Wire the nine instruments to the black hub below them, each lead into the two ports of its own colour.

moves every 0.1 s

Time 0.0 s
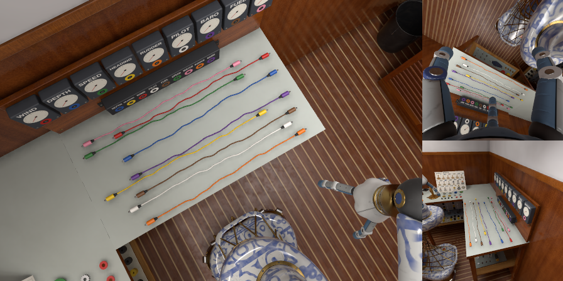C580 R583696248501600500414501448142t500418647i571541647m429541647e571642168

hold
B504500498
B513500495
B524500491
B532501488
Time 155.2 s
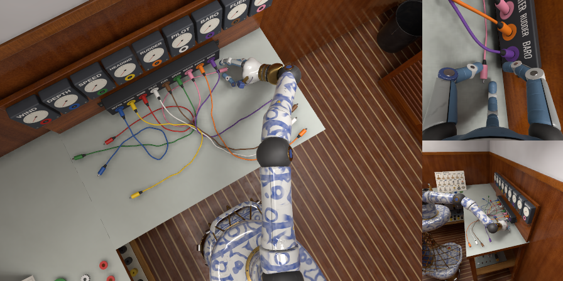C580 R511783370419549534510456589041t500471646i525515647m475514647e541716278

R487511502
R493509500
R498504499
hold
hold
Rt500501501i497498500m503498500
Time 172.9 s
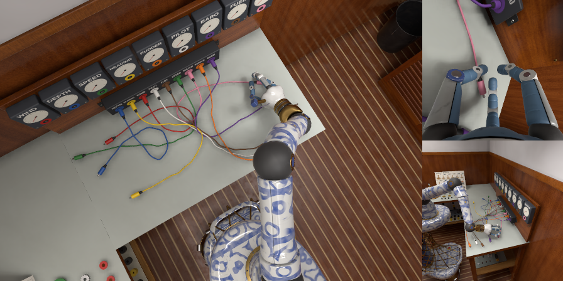C580 R538780356454541579564454561021t500481647i516509646m484510646e534689270

R494501499502520500500
R494501498502520500500
R494501499502520501500
R494501499501520500500
R494501500501520500500e467500489
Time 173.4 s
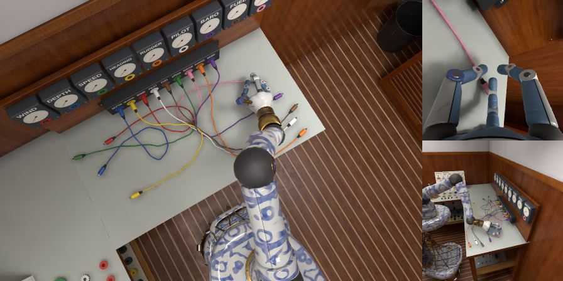C580 R536781356484539591582453534021t500481647i516509646m484510646e521685266

R494500500501520500500
R494500500500520500500
R494500500499520500500
R494500500499521500500
R494500501499521500500
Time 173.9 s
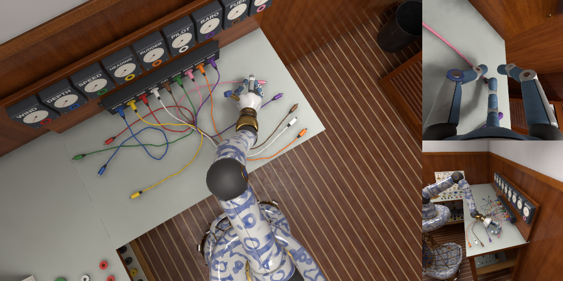C580 R534781356517540590588454504021t500481647i516509646m484510646e505687260

R495499501499520500500
R495499502498520500500
R494499502498521500500
R492499503498520502500e475520488
R491499503498519502500e500505503
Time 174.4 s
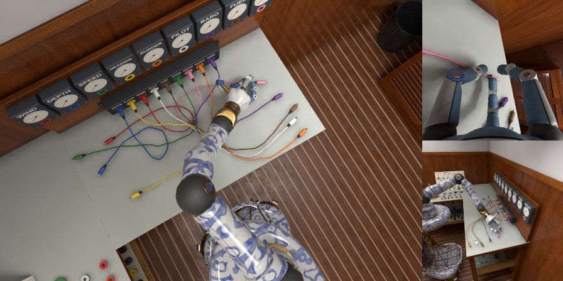C580 R532782356546543577585454475021t500481647i516509646m484510646e488696252

R496500502497520502500
R497501501497520503500
R496501500497520503500
R496500501497519503500
R496500501496519504500
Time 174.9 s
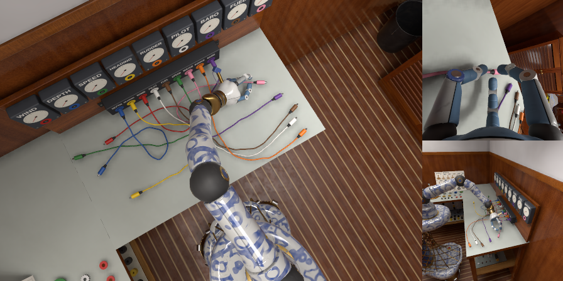C580 R530782356567549555574456449021t500481647i516509646m484510646e497697260

R497500501497519505500
R497500501498517504500
R497501501498515503500
R498501501498511502500
R499500501499507502500
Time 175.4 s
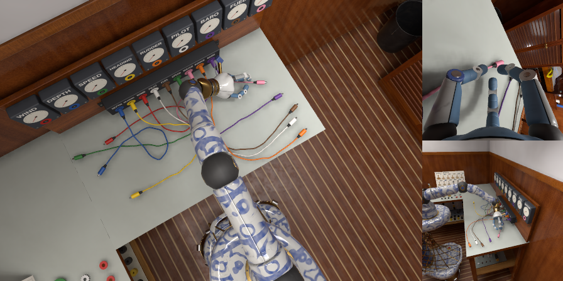C580 R529783355576556531559458432021t500481647i516509646m484510646e504708267

hold
R500500500500501500500
hold
hold
R507502503501502500500
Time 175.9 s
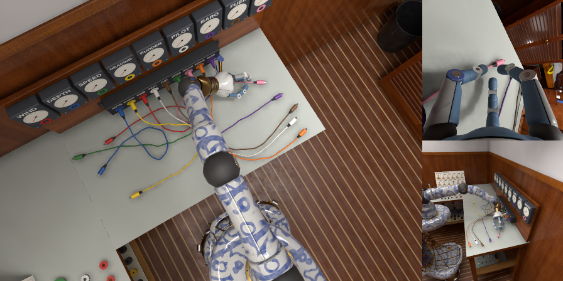C580 R529783355577557529558458430021t500481647i516509646m484510646e504710268

R513505506501504501500t500504499i496497498m504497498
R515509508501504501500t500501500i500499500m500499500
R513511506500503500500t500504499i495497498m505497498
R508510504500502500500t500499501i501501501m498501501
R504507502
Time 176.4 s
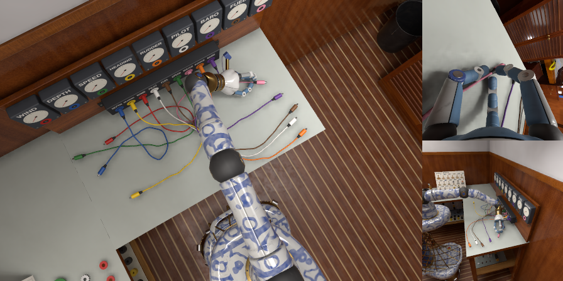C580 R535787358578558525554459426014t500484646i513507645m487507645e509718271

R501504501
hold
hold
Rt500502500i498499500m502499500
Rt500504500i496498500m503497500
Rm503497500
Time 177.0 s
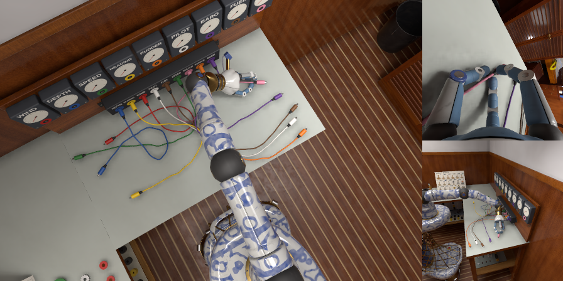C580 R535788358578558525554459426014t500486646i514508646m487508646e509719271

Rt500504500i496498500m503497500
Rt500504500i496498500m503497500
Ri496497500m503498500
Rt500504500i496497500m504497500
Rt500504500i496497500m504497500
